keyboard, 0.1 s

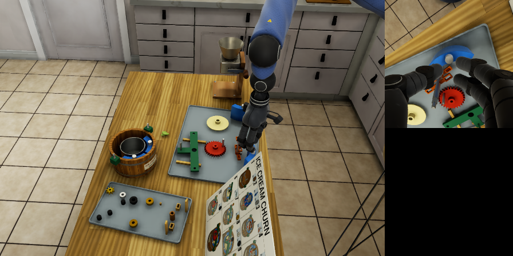R 221 827 839, 1 100 0, -62 1 -78, 17, tips 0 -20 176, 15 19 178, -15 19 178. Base. Camera 947, 1 67 74, 100 -1 0

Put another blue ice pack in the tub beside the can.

> x1
